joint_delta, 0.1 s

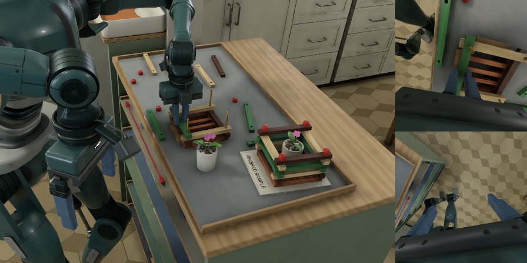R joints -14 129 20 117 -54 76 -145, 366 -311 290, 0 0 -100, 0 -100 0, 110. L joints 72 61 -91 130 -108 83 20, 327 219 67, 0 0 -100, 77 64 0, 15. Torso joints 435. Base. Camera 651 -709 781, -22 76 -61, 95 31 5

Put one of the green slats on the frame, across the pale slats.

L499500499500498499501511 B500500500
